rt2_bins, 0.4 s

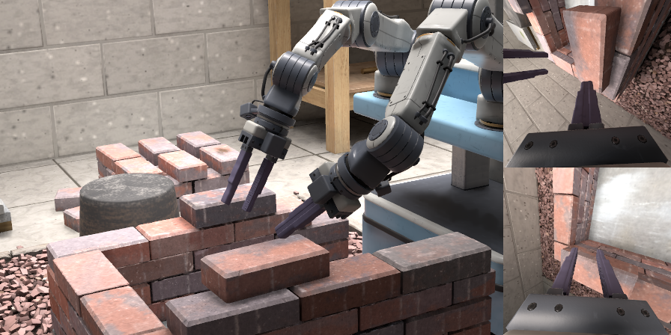R 875 172 418, 48 -2 -88, -88 -6 -48, 35. L 863 323 410, 45 -60 -65, -2 73 -69, 0. Camera 1441 1455 891, -40 -87 -28, -90 43 -4

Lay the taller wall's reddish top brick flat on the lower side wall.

0 130 136 114 129 126 128 143 130 137 114 127 128 130 251
